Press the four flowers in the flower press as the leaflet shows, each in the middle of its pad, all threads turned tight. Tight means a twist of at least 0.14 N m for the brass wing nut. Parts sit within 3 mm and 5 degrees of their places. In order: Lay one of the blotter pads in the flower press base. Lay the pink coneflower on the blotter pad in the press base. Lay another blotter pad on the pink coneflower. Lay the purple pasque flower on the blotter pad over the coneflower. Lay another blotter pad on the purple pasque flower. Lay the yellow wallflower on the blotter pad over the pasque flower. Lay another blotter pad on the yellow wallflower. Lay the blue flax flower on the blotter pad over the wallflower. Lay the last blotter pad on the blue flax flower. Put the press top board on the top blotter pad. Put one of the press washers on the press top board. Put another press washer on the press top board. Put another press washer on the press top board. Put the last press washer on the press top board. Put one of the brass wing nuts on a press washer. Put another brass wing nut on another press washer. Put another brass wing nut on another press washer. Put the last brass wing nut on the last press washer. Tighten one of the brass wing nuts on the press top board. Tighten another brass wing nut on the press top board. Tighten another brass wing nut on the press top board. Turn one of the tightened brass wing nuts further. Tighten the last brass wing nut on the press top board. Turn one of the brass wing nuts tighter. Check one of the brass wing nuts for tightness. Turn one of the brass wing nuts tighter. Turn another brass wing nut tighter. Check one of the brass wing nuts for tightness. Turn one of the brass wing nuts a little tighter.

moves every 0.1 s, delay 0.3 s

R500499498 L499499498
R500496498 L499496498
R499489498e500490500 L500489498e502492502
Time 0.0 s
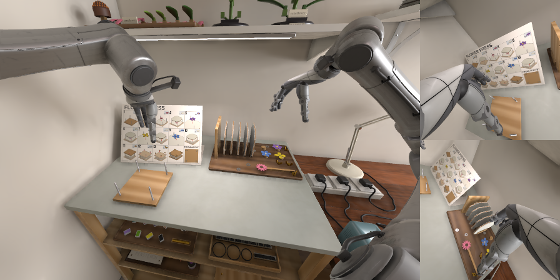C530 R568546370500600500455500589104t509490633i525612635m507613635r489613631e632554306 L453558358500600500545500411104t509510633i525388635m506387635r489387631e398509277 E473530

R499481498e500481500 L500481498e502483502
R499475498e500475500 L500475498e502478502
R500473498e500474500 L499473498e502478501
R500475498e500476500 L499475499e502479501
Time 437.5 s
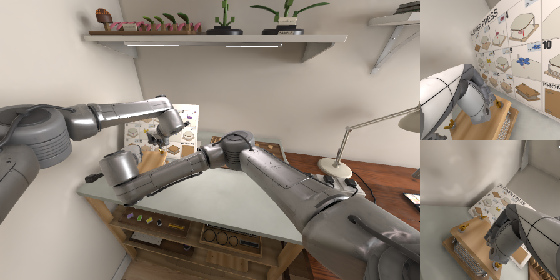C534 R424608358489593534471464589000t522548587i519552635m506547581r489543571e524572338 L440610393486598510578517440000t522452587i519449634m506453580r489457571e414540307 E483534

R500516500 L505505505
R500514498 L505505504
R501513498e500504499 L504507503
R501511499e500503499 L503509501
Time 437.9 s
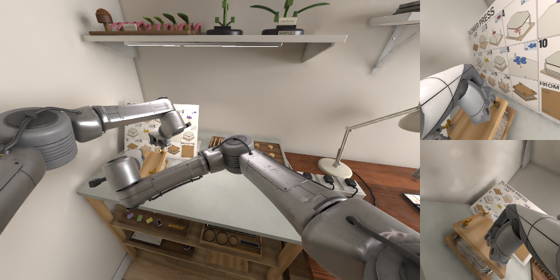C534 R424615359489593534472464589000t522548587i519552635m506547581r489543571e524576337 L441613395486598510578517440000t522452587i519449634m506453580r489457571e416542307 E483534

R501508500 L502510499
R501507499 L503506496
R501507499 L505503493
R500507500 L505500490
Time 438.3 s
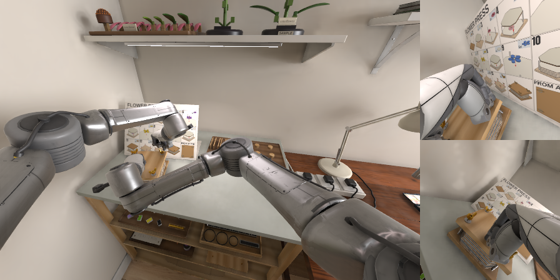C534 R424620359489593534472464589000t522548587i519551634m506547581r489543571e524578337 L443616396486598510578517440000t522452587i519449634m506453580r489457571e419545308 E483534

L502500488
Ri500499500 L497500489
L494500491
L491500493
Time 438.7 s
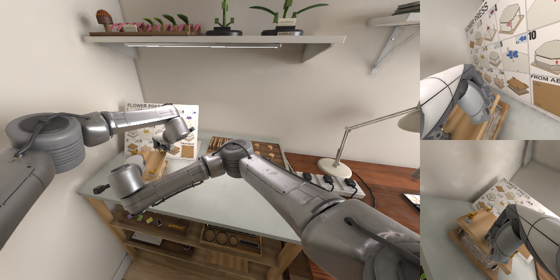C534 R423621359488593535472463589000t522548587i519552635m506547581r489543571e524579337 L444618394486598511578518440000t522452587i519449634m506453580r489457571e418545309 E483534

L488500494
Ri500501500 L486500496
L486499498
Ri500502501 L490499500i499496501
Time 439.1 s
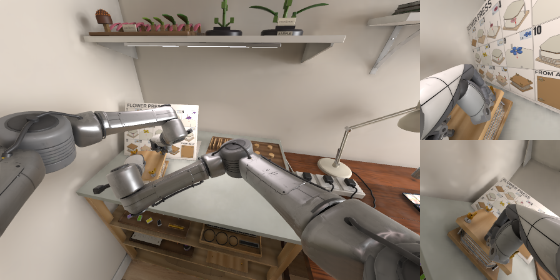C534 R423621359488593535472463589000t522548587i519551634m506547581r489543571e523579337 L442618391486598511578518440000t522453587i519451634m506453580r489457571e414544308 E483534

Ri500501500 L495500500
L501499498
R501505500i499502501 L504497498
R501497500i500501501 L505492499i499496502
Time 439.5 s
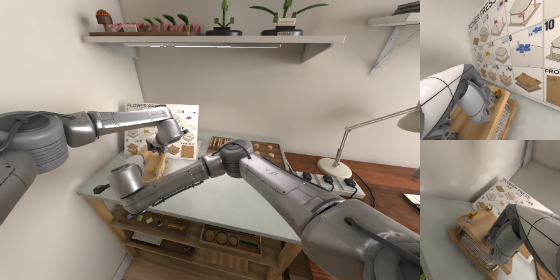C534 R423621359488593535472463589000t522547587i519551634m506547581r489543571e524579337 L438618390486598511578518440000t522453587i519452633m506453580r489457571e411543307 E483534

R501488500i500502501 L504488501i499497501
R501479499i500502501 L502486504
R501475498 L501487507
R500477498i500499500e498486503 L501489507
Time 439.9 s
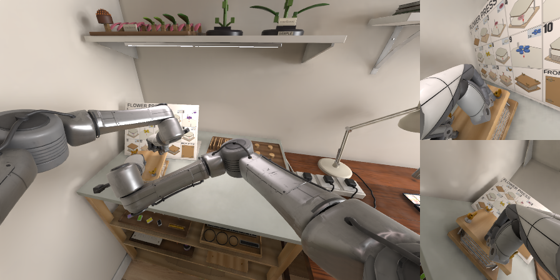C534 R424620359489593534472464589000t522548587i519551634m506547581r489543571e524579337 L440616390486598511578517440000t522453587i519449634m506453580r489457571e412543306 E483534

R500482499 L501491506
R500489499
R501495499
L500499499
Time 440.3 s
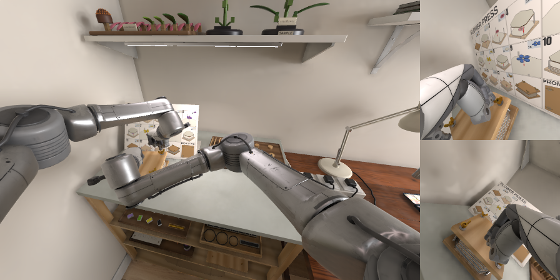C534 R424610359489593534472464589000t522548587i519552635m506547581r489543571e524574338 L440611392486598510578517440000t522452587i519448634m506453580r489457571e414540307 E483534

hold
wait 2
R500507499 L501503497
R499514499 L502506496
R499517499 L503506494
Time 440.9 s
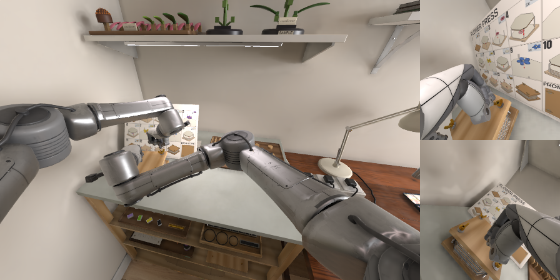C534 R424609358489593534472464589000t522548587i519552635m506547581r489543571e524572338 L440610393486598511578517440000t522452587i519448634m506453580r489457571e414540307 E483534

R500516499501499500500 L504504494
R501515499 L504505493
R501513499500500500500e499506498 L503507494
R501510499e499503499 L502510496
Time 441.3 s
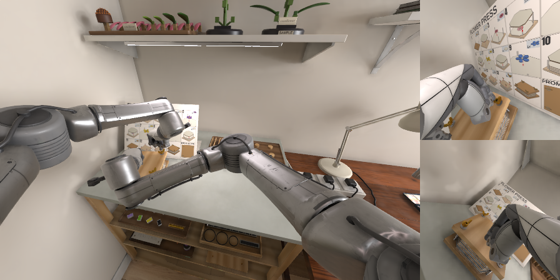C534 R424613359489593534472464589000t522548587i519552635m506547581r489543571e524575337 L441612392486598511578517440000t522452587i519448634m506453580r489457571e414541307 E483534

R501508499 L501510498
R501507499 L497509496500500500500
R500507500i500499500 L492510496i500501500
R500507501 L487510498
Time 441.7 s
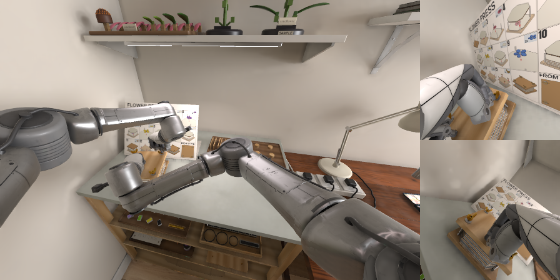C534 R424619359489593534471464589000t522548587i519552634m506547581r489543571e524578337 L441615390486598511578518441000t522452587i519449634m506453580r489457571e414542307 E483534

L486503503
L488500505i500497501
L489499507i499497501
L493500509
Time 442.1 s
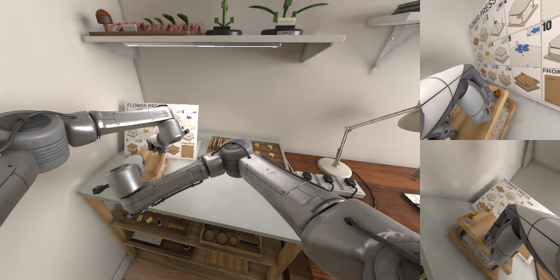C534 R423620359488593535472463589000t522548587i519551634m506547581r489543571e523579337 L439617390486598511578518441000t522453587i519451634m506453580r489457571e412543307 E483534

Ri500501500 L497500510i499497501
L502499510i499496501
L505499509i499496501
Ri499501500 Li499496501
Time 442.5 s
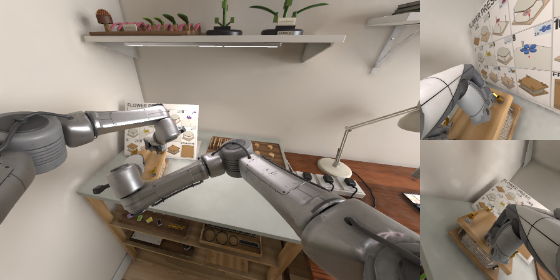C534 R423620359488593535472463589000t522548587i519551634m506547581r489543571e524579337 L435618393486598511578518441000t522453587i519452633m506453580r489457571e411544307 E483534

Li499495502
L500498499
R501504500 L500497497i499495502
R501496500 L500492496
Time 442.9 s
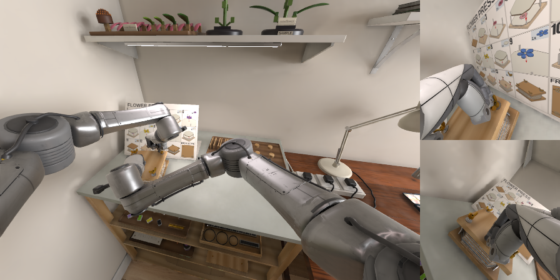C534 R423620359488593535472463589000t522547587i519551634m506547581r489543571e524579337 L436618396486598511578518441000t522453587i519451634m506453580r489457571e414545308 E483534

R501487500 L501487496i500501500
R500479499 L505485496
R501475498i500501500 L509487496
R501477498e499485503 L510489496
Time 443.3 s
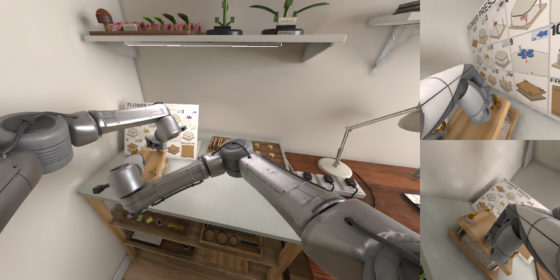C534 R424620359489593535471464589000t522547587i519550634m506547581r489543571e524579337 L436616395486598511578518440000t522453587i518446635m506453580r489457571e413544307 E483534

R501482499i500501500 L508491497
R500489499i500501500 L505494498
hold
hold
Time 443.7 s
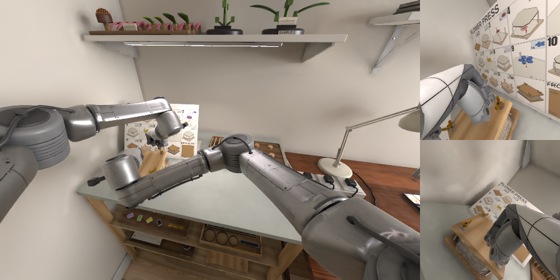C534 R424611359489593534471464589000t522547587i519549634m506547581r489543571e524574338 L438611394486598511578518440000t522452587i519449634m506453580r489457571e414540307 E483534

Ri500501500
R501499499
hold
R501500499 L501500499
R501506499 L503503500
R501513499 L505507501
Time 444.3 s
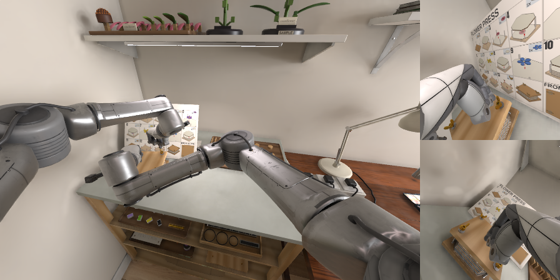C534 R424609358489593534471464589000t522547587i519549633m506547581r489543571e523572338 L440610393486598511578518441000t522452587i519449634m506453580r489457571e414540307 E483534

R501517499 L506506502
R501516499 L507504502
R501514499 L507505502
R501513499 L505507501
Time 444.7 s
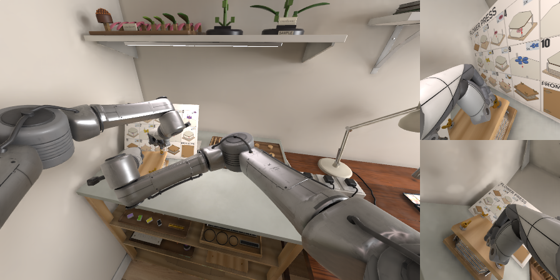C534 R424612359489593534471464589000t522547587i519549633m506547581r489543571e524574338 L441612394486598511578518441000t522452587i519449634m506453580r489457571e415541307 E483534

R501511499 L503510500
R501509499 L502510499
R501507499e500500500 L502507495
R501506499i499504501 L502502491
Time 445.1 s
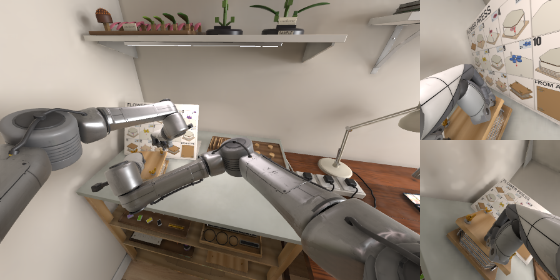C534 R424619358489593534471464589000t522547587i519549633m506547581r489543571e524578337 L443615395486598511578518441000t522452587i519449634m506453580r489457571e418543308 E483534

L499500489
R500506500i499504502 L496500489
Ri499502501 L492500491
Ri499504501 L489500494499499500500
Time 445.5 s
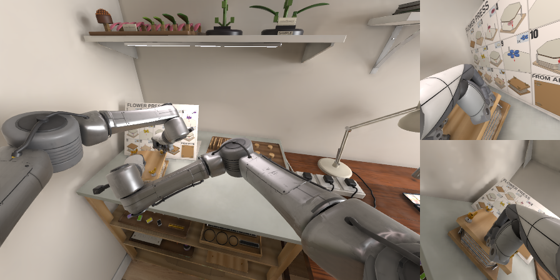C534 R424620359489593535472463589000t522547587i519549634m506547581r489543571e524579337 L443618393486598511578518441000t522453587i519450634m506453580r489457571e418544309 E483534

L487500496
L486499499
Ri499505502 L485500502i499496501
Ri499506502 L486500504
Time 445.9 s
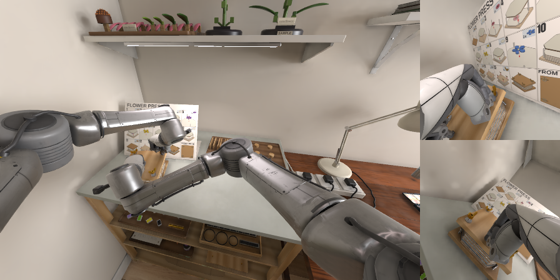C534 R423620359488593535472463589000t522548587i519550634m506547581r489543571e523579337 L441618390486598511579518441000t522453587i519452633m506453580r489457571e414543307 E483534

Ri499505502 L491500503500500500500i499496502
Ri499503501 Li499494502
L501499499
R500505502i499502501 L504498498i498491503
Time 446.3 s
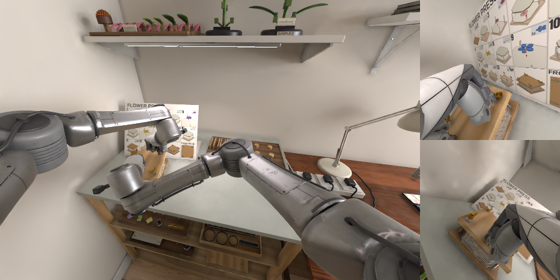C534 R423620359488593535472463588000t522548587i518552635m506547581r489543571e523579338 L436618391486598510579517441000t522454587i519453633m506453580r489457571e411543307 E483534

R500498502 L504493498i499492503
R500489501 L503488500i499494502
R501480500 L504486504i499495502
R501474498i500499500 L506486507
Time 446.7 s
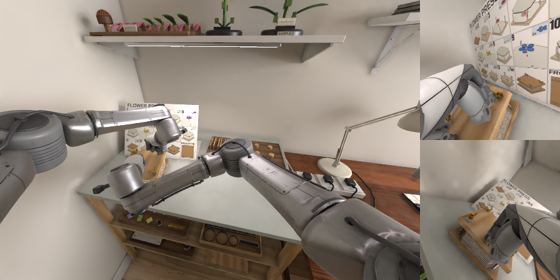C534 R423620359488593535471463589000t522548587i519551634m506547581r489543571e524578338 L437617391486598511579517441000t522453587i519449634m506453580r489457571e411543307 E483534

R501476498i500498499 L506487507i499496501
R501482499 L505489506
R501489499 L503494503i500501500
Ri500498500 Li500502499
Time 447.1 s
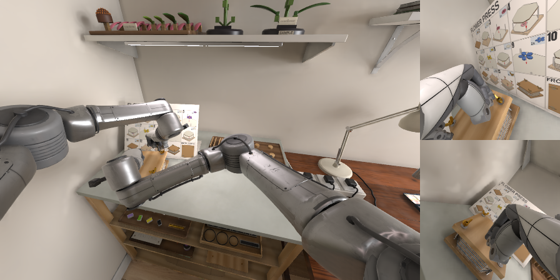C534 R424612359489593534471464589000t522548587i518554635m506547581r489543571e524575338 L439612392486599510579517441000t522452587i518445635m506453580r489457571e413540306 E483534

Ri500497499 L500499499i500502499
Ri500498500
Ri500501500 Li500501500
Ri500501501
